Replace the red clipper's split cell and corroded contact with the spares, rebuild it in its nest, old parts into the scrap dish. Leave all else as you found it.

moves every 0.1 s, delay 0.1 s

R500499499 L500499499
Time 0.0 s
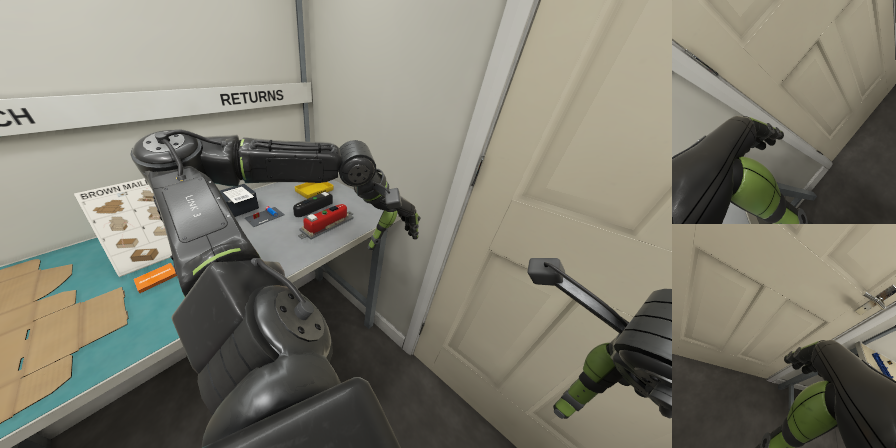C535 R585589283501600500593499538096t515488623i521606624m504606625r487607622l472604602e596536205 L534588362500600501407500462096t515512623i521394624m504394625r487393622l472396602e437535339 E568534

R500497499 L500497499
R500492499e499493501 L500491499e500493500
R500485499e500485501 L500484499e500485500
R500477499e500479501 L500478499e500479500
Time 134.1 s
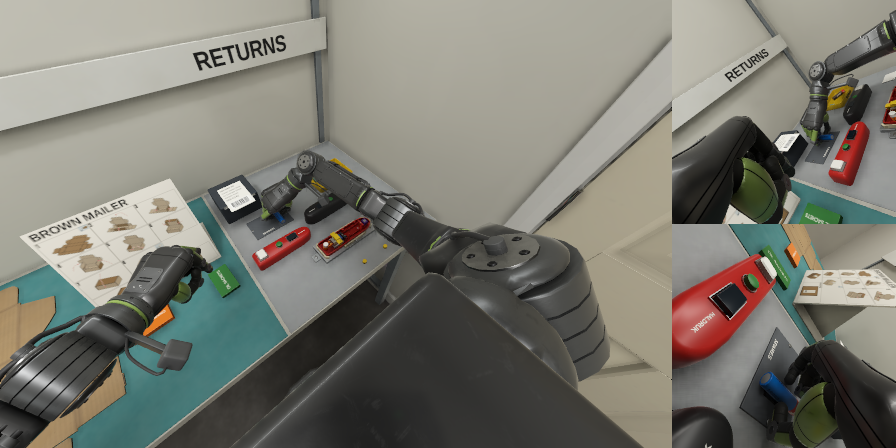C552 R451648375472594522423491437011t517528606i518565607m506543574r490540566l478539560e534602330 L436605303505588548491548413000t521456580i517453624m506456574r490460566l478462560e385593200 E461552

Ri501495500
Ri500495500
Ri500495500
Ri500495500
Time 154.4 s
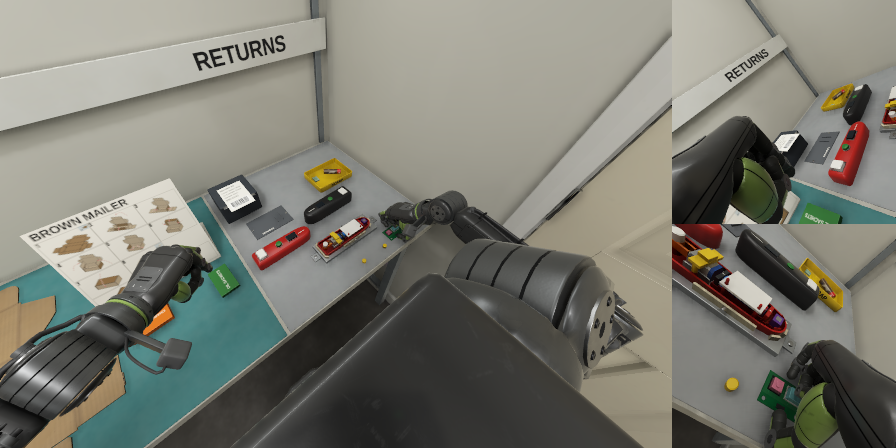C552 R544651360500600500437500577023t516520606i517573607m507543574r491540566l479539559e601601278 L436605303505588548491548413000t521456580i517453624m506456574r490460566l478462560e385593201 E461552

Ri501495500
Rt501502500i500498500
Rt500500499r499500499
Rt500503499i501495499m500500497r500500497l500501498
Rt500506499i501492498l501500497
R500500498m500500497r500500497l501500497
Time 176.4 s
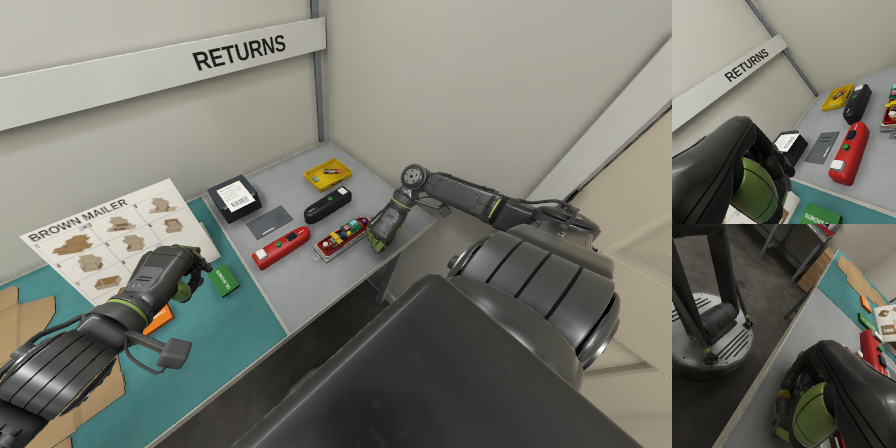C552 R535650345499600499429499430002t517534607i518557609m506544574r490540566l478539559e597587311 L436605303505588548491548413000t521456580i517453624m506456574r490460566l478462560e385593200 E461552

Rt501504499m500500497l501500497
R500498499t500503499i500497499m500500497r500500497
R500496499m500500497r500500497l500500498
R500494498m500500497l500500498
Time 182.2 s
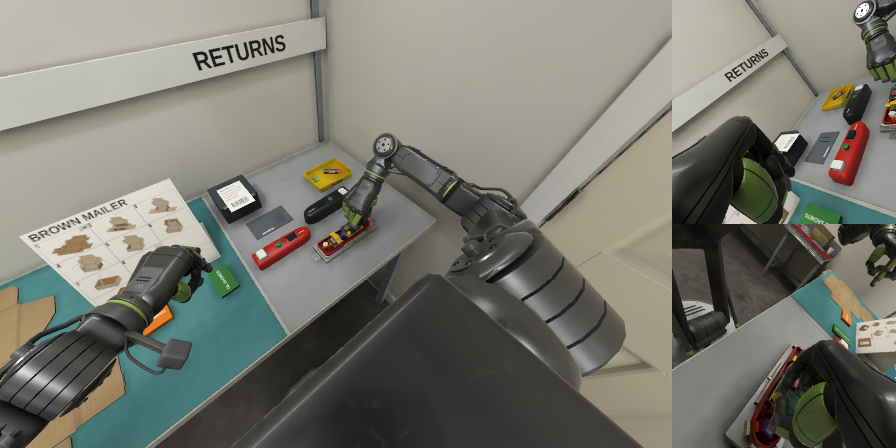C552 R518638358495600494437492422001t518534607i518558608m507543574r490541566l479539559e578593324 L436605303505588548491548413000t521456580i517453624m506456574r490460566l478462560e385593200 E461552

Ri501495500
Rt500502499i500499499
Rt500506498i500497497m500500499r500500499l500500499
Rt500505500i500498500m499500500r500499500l500500501
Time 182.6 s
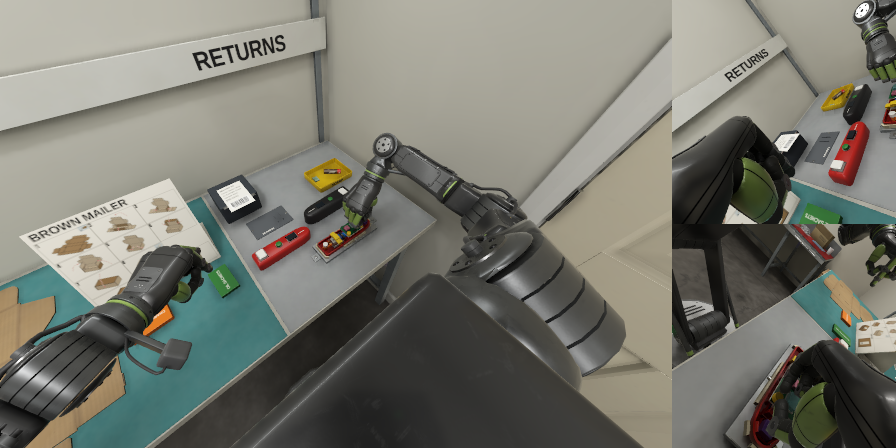C552 R518638358495600494437492422002t518531606i519553608m507543574r490541566l479539559e578593324 L436605303505588548491548413000t521456580i517453624m506456574r490460566l478462560e385593200 E461552

Rt500504501l500500501
Rt500504501i500499501m500500501
Rt500504500
Rt500505500
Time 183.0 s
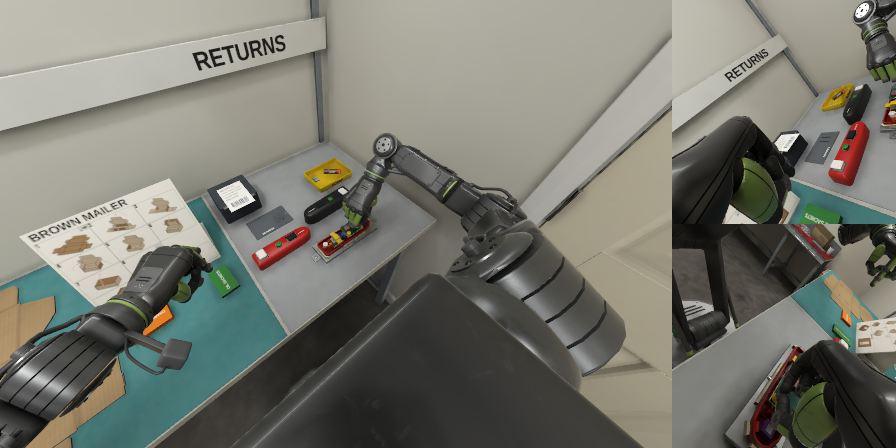C552 R518638358495600494437492422000t518537607i519551608m506543574r490540566l479539560e578593324 L436605303505588548491548413000t521456580i517453624m506456574r490460566l478462560e385593200 E461552

Rt500505500
Rt500502498i500497498m500500499r500501499l500500499
Rm500500497r500500498l500500497
R500500499i501496498r500500497l501500497
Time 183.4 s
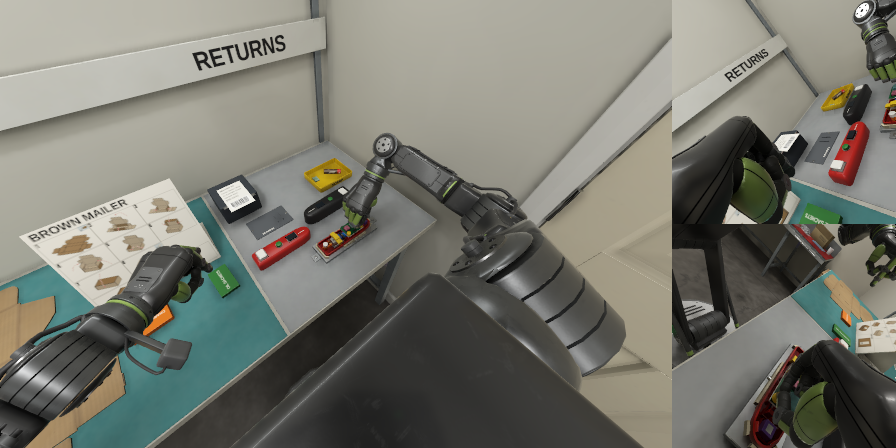C552 R518638358495600494437492422000t517540607i519552608m507543574r490540565l478539559e578593324 L436605303505588548491548413000t521456580i517453624m506456574r490460566l478462560e385593200 E461552

R500504499t500502499m500500497r500500497
R499507498m500500497l500501498
R499508498r500501498l500501498
R500509498t501504499i501497499
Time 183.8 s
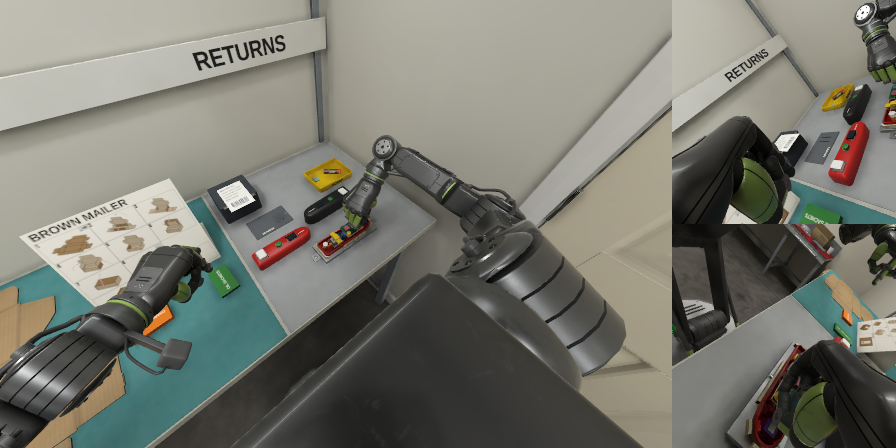C552 R517639358495600494438493422000t517539605i520550607m507543569r490540562l479540556e577594324 L436605303505588548491548413000t521456580i517453624m506456574r490460566l478462560e385593200 E461552

R500512498t501507497i501494497m500500498r500501498
R500514498t501510496i501492496m500500497r500501498l500501498
R500513498m500500497r499500497
R500508498m500500497r499500497l500501498
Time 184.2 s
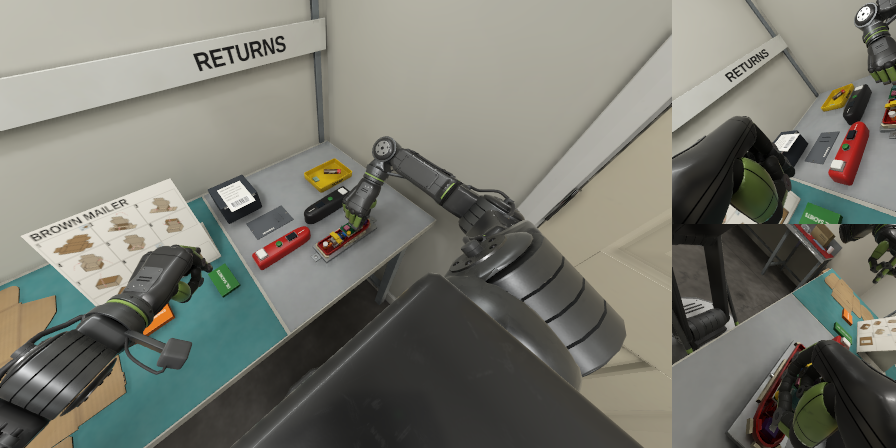C552 R517640359495600495437493422000t517540604i520550605m507543567r490541560l479541554e577594325 L436605304505588548491548413000t521456580i517453624m506456574r490460566l478462560e385593201 E461552

R500501498t502509497r500501497l500501498
R500498498m500501498r500501498
R500498498m500501498l500500498
Rr500501499
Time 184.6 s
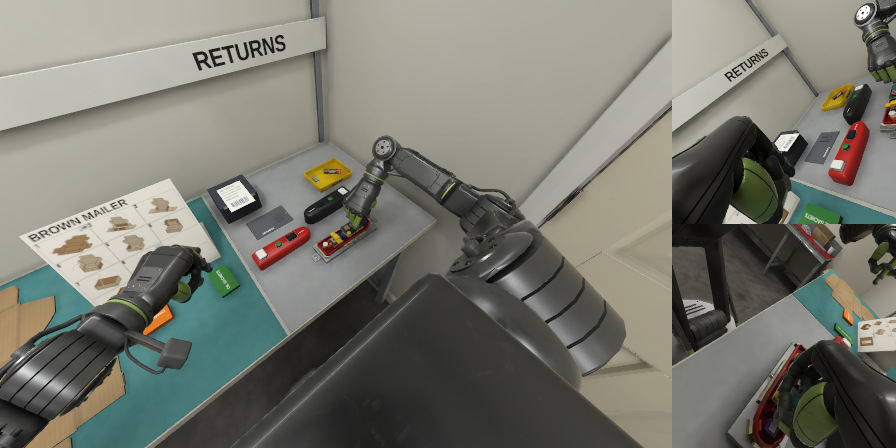C552 R518639358495600494438493422000t517540605i520550607m507544564r490542557l478542552e577594324 L436605303505588548491548413000t521456580i517453624m506456574r490460566l478462560e385593200 E461552

Rm500501499
hold
Rt501506498i500495498m500500501l500500501
Rt500492507i498510507m500499505r500498503l500500503
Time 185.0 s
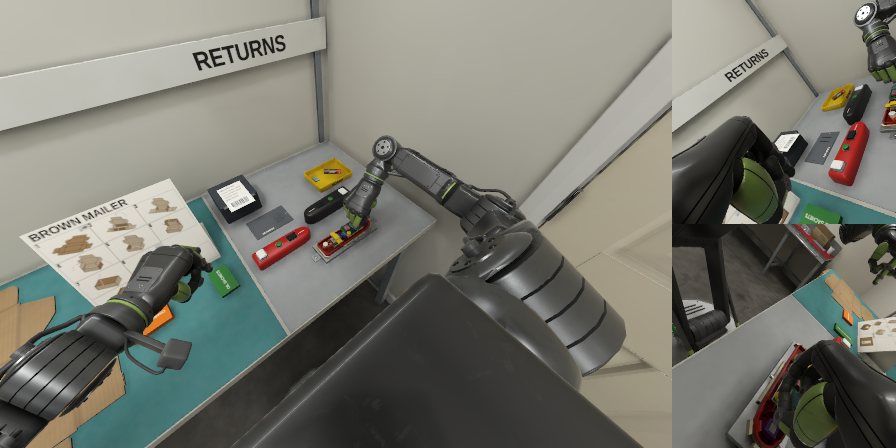C552 R518639358495600494437493422000t517540606i520550607m507545563r490543556l478542551e577594324 L436605303505588548491548413000t521456580i517453624m506456574r490460566l478462560e385593200 E461552

Rt498476512i496528511m500500506r500499505l501498507
Rt497471511i496535511m500499506r500498506l501498505
R500502500500500500500t496467510i497531507
Rt495464507i499514502m500500505r500500502l500500502
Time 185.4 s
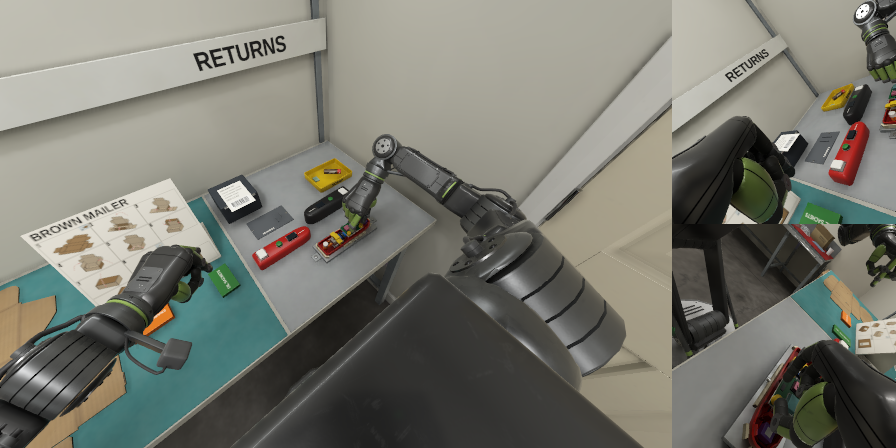C552 R517638358495600495437493422021t515525615i515579619m507544569r490541562l478540557e578594325 L436605304505588548491548413000t521456580i517453624m506456574r490460566l478462560e385593201 E461552

R500503500t498487502m500500505r500500502
Rt500499500i499506501r500500502l500500502
R498495497t501505500i499506501r500500502
R498481497t502504499r500500502
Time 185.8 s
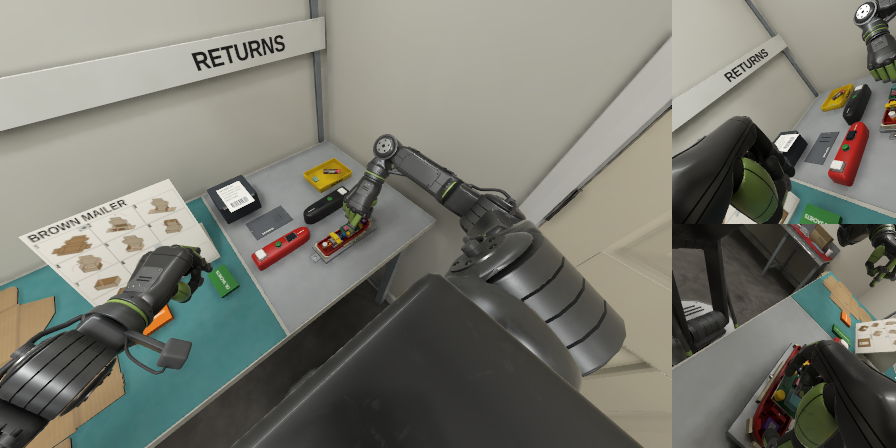C552 R518638358494600493438491422044t513505619i515583619m507544574r490541564l478540559e577594324 L435605303505588548491548413000t521456580i517453624m506456574r490460566l478462560e384593200 E461552

R493470497501505499500i500507500
R485470495500513499500i500501500l501499501
R474478491500523499500t501500500i500498499
R465490489500532498500
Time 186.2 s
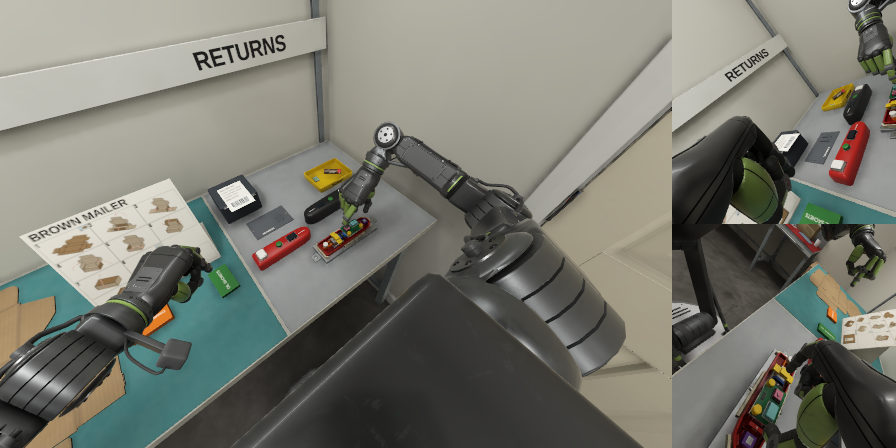C552 R513628356495600494428492431044t514507618i515589620m507544575r490541566l479539560e579591325 L436605303505588548491548413000t521456580i517453624m506456574r490460566l478462560e385592200 E461552

R459497488500536498500i500498500
R457499488500537498500
R457499488500538498500
R457499487500538498500
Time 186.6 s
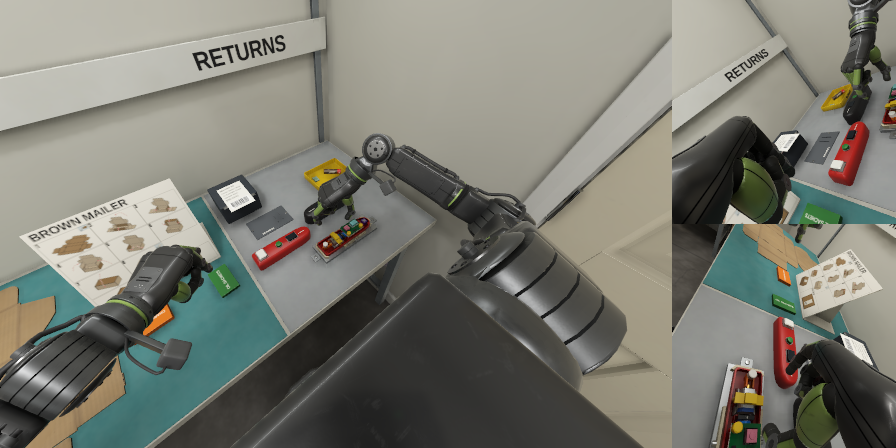C552 R496627352497600497403496477043t515507618i515587620m507544575r490541566l479539560e581594321 L436605303505588548491548413000t521456580i517453624m506456574r490460566l478462560e385593200 E461552

R456499487500537499500
R456499487500537499500e467527498
R456499488500538498500e454532497
R456499488500538498500e443532496
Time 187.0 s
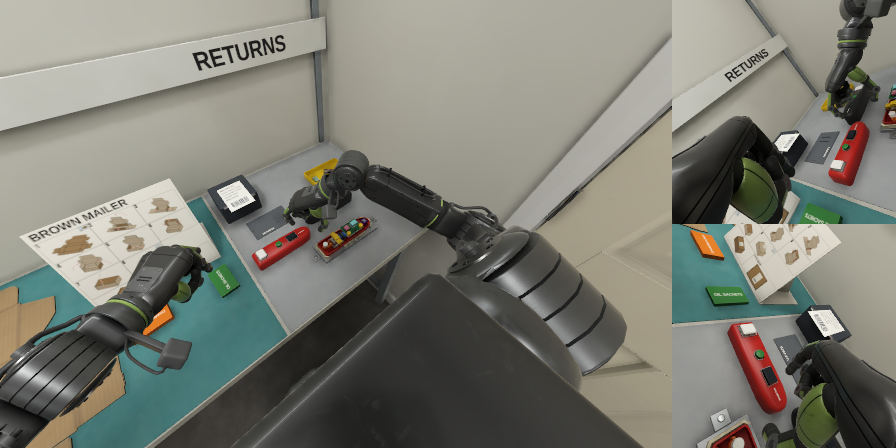C552 R477627347498600499405498531043t515507618i515587620m507544575r490541566l479539560e572602321 L436605303505588548491548413000t521456580i517453624m506456574r490460566l478462560e385593200 E461552

R459500489501536498500
R464504490501533498500
R474511492501524499500
R488519496501512499500
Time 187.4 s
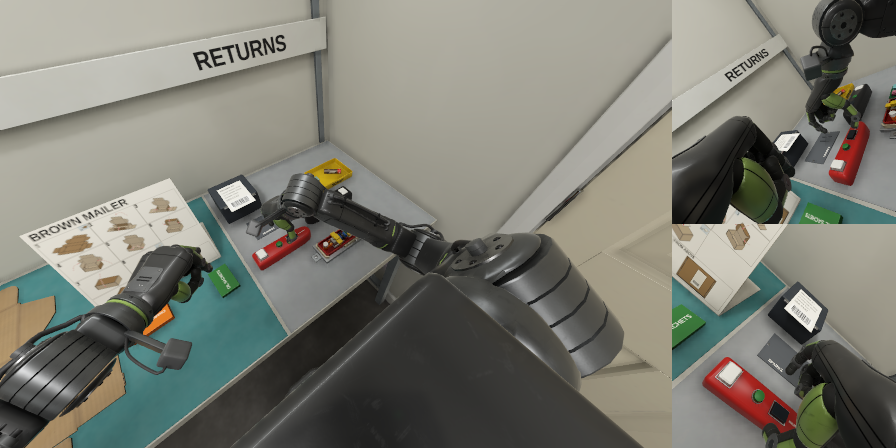C552 R461628343499600500432500573043t515507618i515587620m507544575r490541566l479539560e549614318 L436605303505588548491548413000t521456580i517453624m506456574r490460566l478462560e385593200 E461552

R498519499
hold
hold
R501499499
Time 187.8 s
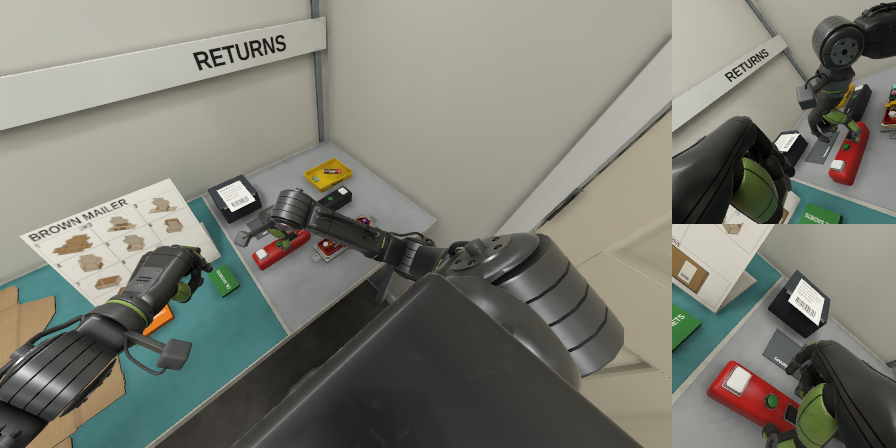C552 R459634343500600500437500577043t515507618i515587620m507544575r490541566l479539560e544617315 L436605303505588548491548413000t521456580i517453624m506456574r490460566l478462560e385593200 E461552

hold
hold
Rt500495503i501505503m499501511r500498505l500500501
Rt502489505i503512505m498513533r499501526l501498514
Rt500484504i505515504m497543547r496527550l499510538
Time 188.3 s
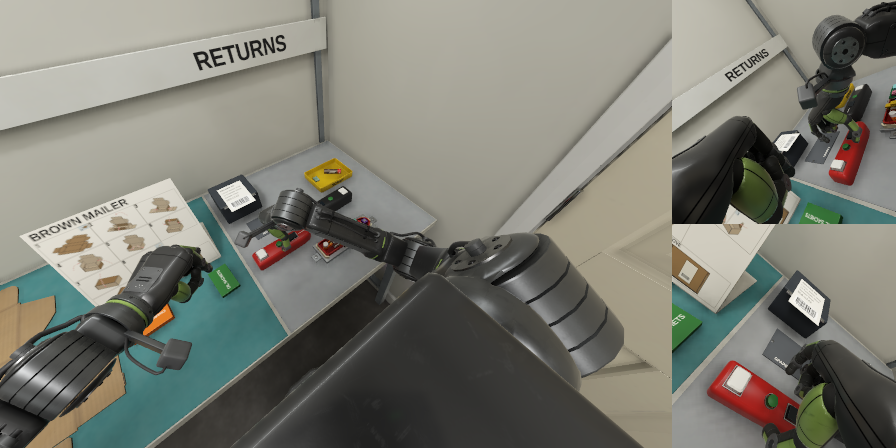C552 R459634343500600500437500577044t515506619i515588620m506543577r490540567l479539560e545617315 L436605303505588548491548413000t521456580i517453624m506456574r490460566l478462560e385593200 E461552

Rt498486502i505512502m498557538r496561549l493542546
Rt499491500i504507500m500544517r498561529l491562529
Rm500524502r501537507l494552507
Rm500511499r501516498l499527494
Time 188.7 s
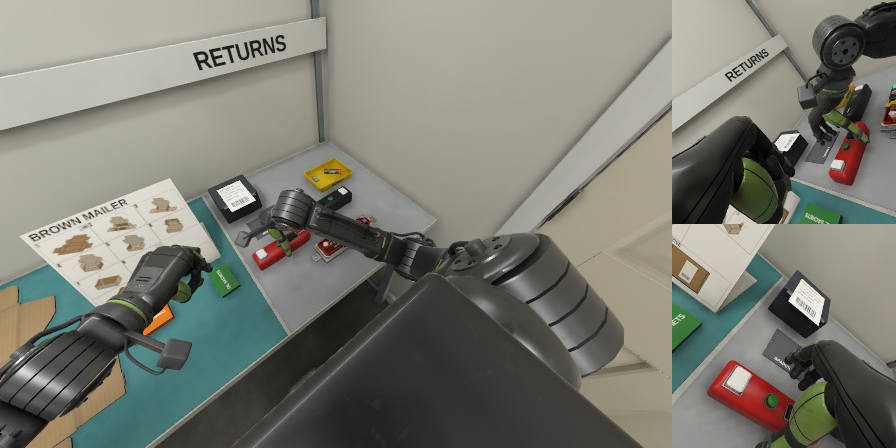C552 R459634343500600500437500577096t514489623i520605624m504595626r486590623l473574609e545617315 L436605303505588548491548413000t521456580i517453624m506456574r490460566l478462560e385593200 E461552

Rm500507500r500508498l501510495
Rl500506497
Rr500502500
hold
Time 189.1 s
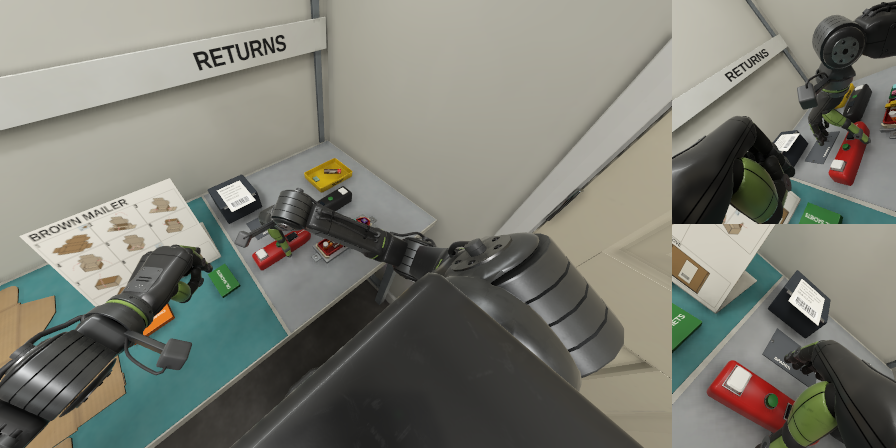C552 R459634343500600500437500577096t515488623i521606624m504606625r487606621l473600605e545617315 L436605303505588548491548413000t521456580i517453624m506456574r490460566l478462560e385593200 E461552

hold
hold
hold
R502506500t500510502i500495501m500494500r500494500l500495503
R503514501t500517502i500488501m500488500r500488500l501491505
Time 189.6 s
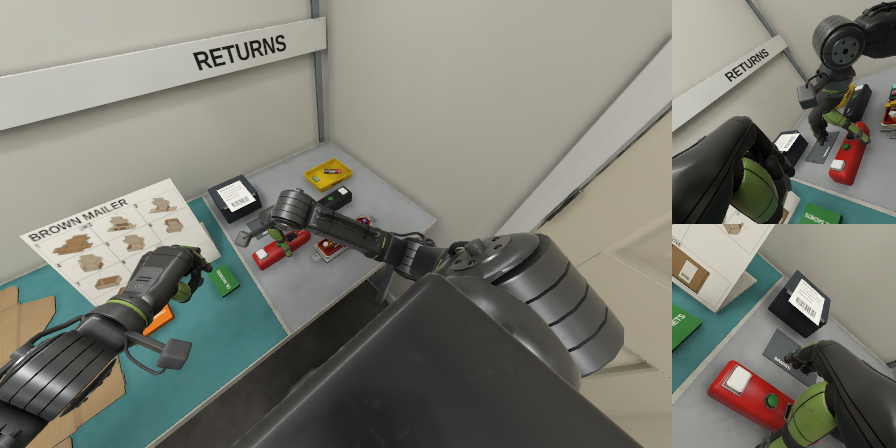C552 R459635343500600501437500577096t515490623i521605625m504605625r487605622l472603603e545617314 L436605303505588548491548413000t521456580i517453624m506456574r490460566l478462560e385593200 E461552

R503517500t500516501i500486501m500488500l501491505
R501515499500501501500t500512500i500488500m500488500r500489500l501491504
R500513499t500503500i500496500m500489500r500490500l500492503
R500510499500500500500t500503500i500496500m500495500r500496500
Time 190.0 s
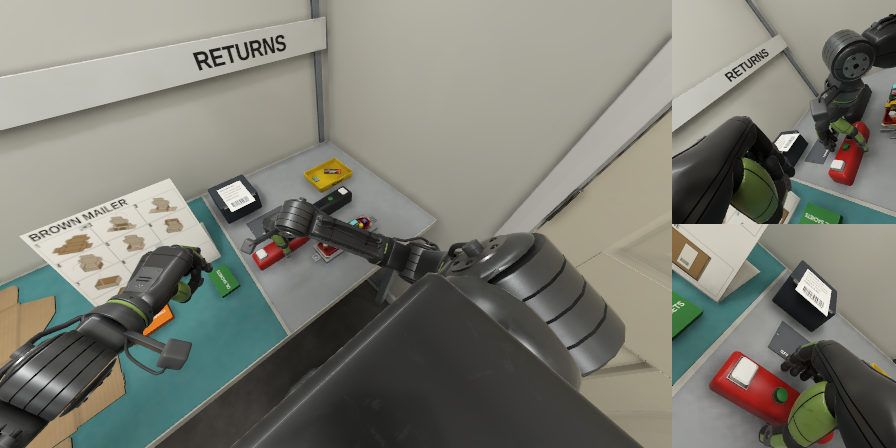C552 R460642343500600500437500578069t515506625i521590625m504591625r487592622l473592608e547618312 L436605303505588548491548413000t521456580i517453624m506456574r490460566l478462560e385593200 E461552

R501506499i499500500m500499500r500496500
R501503500t500507500i500498500l500499500
R501501500t500501500i500497500m500498500
Rt500505500
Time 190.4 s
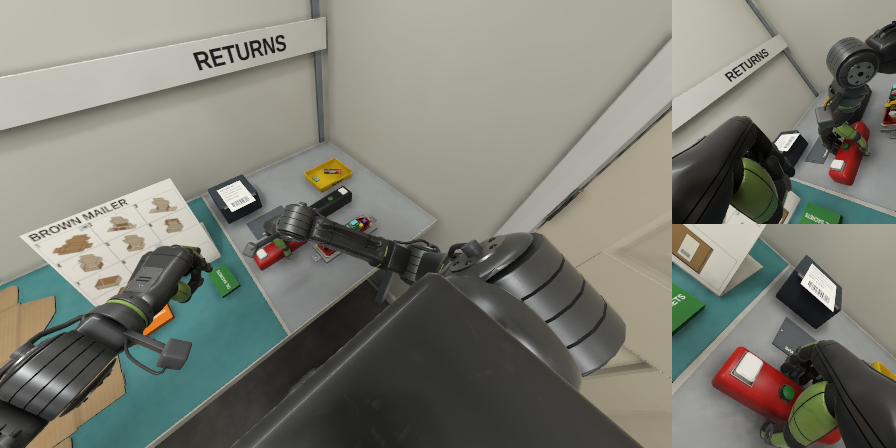C552 R460645343500600500437500578063t515510625i521588626m504588625r487587622l473588610e548619311 L436605303505588548491548413000t521456580i517453624m506456574r490460566l478462560e385593200 E461552

Rt500498500
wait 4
R501499500
hold
hold
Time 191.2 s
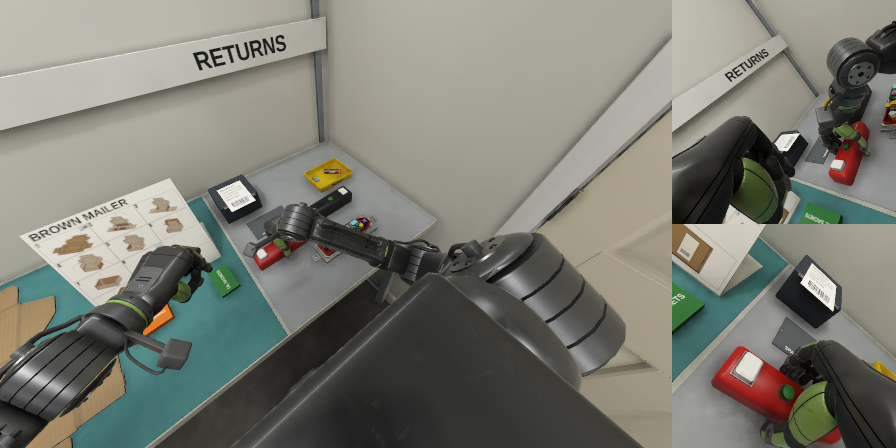C552 R460645343500600500437500578062t515509625i521586626m504586625r487586622l473588609e548619311 L436605303505588548491548413000t521456580i517453624m506456574r490460566l478462560e385593200 E461552

hold
Rt500504500i500495500m500495500r500496500l500495500
hold
Ri500495500m500495500r500495500
Rt500504500i500495500m500495500r500495500l500496500
Ri500495500m500495500r500495500l500496500
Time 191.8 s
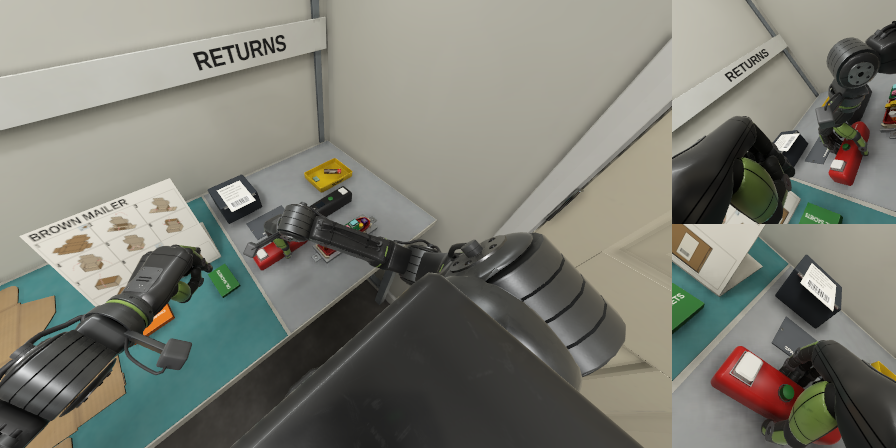C552 R460645343500600500437500578054t515512625i521581626m504581625r488583622l473583609e548619311 L436605303505588548491548413000t521456580i517453624m506456574r490460566l478462560e385593200 E461552

Rt500504500i500495500m500495500r500495500l500496500
Rt500504500i500495500m500495500r500495500l500496500
Rt500499500i500500499m500498500r500495500l500496500
Rt500511498i500494499m500497499r500495500l500495500
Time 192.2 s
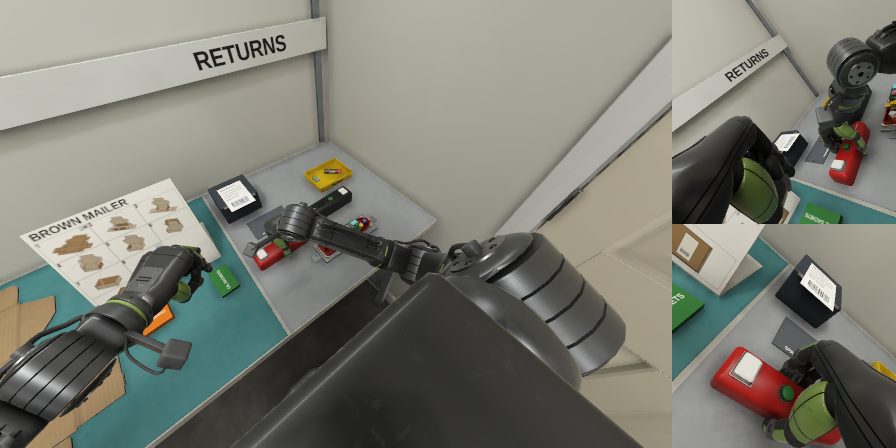C552 R460645343500600500437500578047t515514625i521576626m504576626r488576622l472578609e548619311 L436605303505588548491548413000t521456580i517453624m506456574r490460566l478462560e385593200 E461552

Rt501524495i500489498m500495498
Rt502534491i499484497m500493498r500496499
Rt502532492m500492498r500494498
Rt501532491i499482496m500490497l500498500
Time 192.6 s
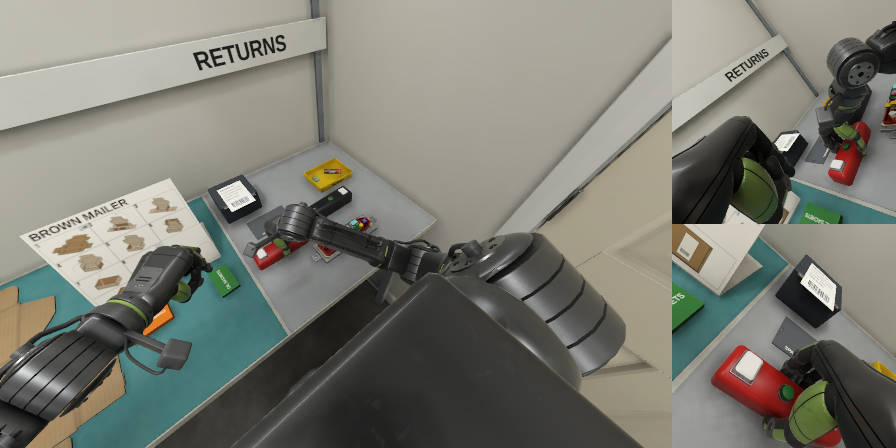C552 R460645343500600500437500578044t516517624i521576625m504575625r487574622l472573609e548619311 L436605303505588548491548413000t521456580i517453624m506456574r490460566l478462560e385593200 E461552

R501497499i500481496r501495499
R501494499
R500491500
R500483500
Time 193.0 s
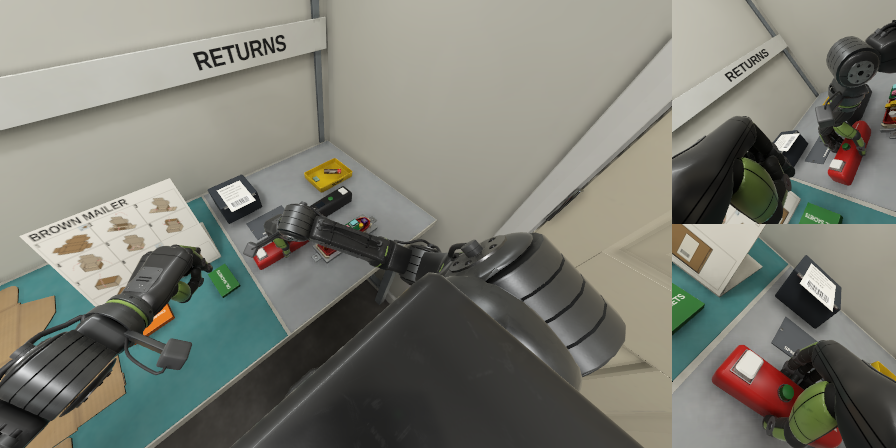C552 R460643343500600500437500578043t516517624i521576625m504575625r488574622l472572609e548618312 L436605303505588548491548413000t521456580i517453624m506456574r490460566l478462560e385593200 E461552

R500472499
R506465500
R517465502
R533473506
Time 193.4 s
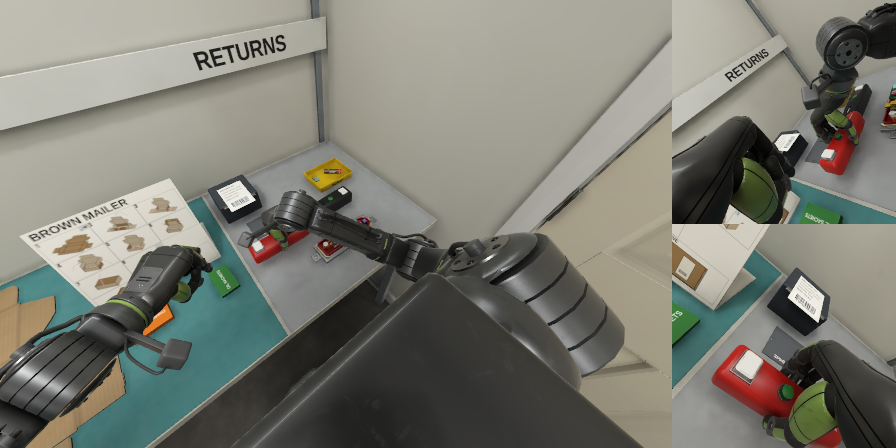C552 R462632343500600500437500578043t516517624i521576625m504575625r488574622l472572609e547616316 L436605303505588548491548413000t521456580i517453624m506456574r490460566l478462560e385593200 E461552

R550486509
R560496511
R563499512t499532491m501491498e568477491
R560500511
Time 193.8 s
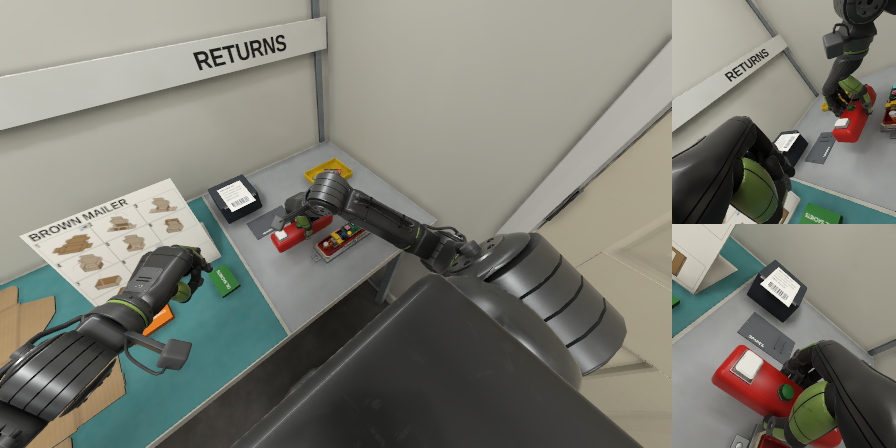C552 R480627347500600500437500578043t516517624i521576625m504575625r488574622l472572609e563612315 L436605303505588548491548413000t521456580i517453624m506456574r490460566l478462560e385593200 E461552

R555500510
R543504508
R527511505
R513512502
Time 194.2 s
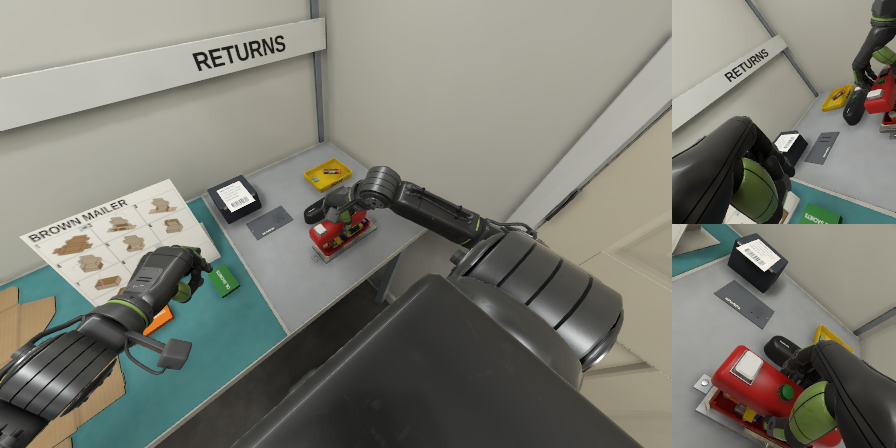C552 R504629352500600500437500577043t516517624i521575625m504575625r488574622l472572609e590599307 L435605303505588548491548413000t521456580i517453624m506456574r490460566l478462560e385593200 E461552

R504506500
hold
hold
hold
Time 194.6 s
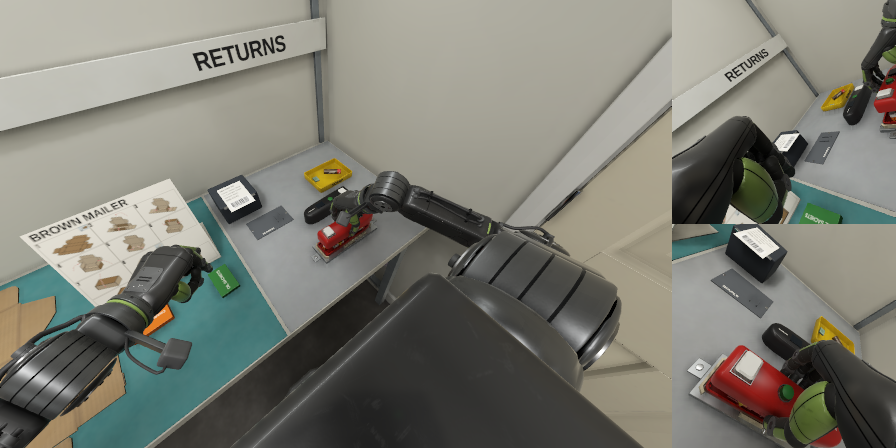C552 R506631352500600500437500577043t516517624i521575625m504575625r488574622l472572609e591599306 L436605303505588548491548413000t521456580i517453624m506456574r490460566l478462560e385593200 E461552

hold
hold
R499499498
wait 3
R501499499501499502500
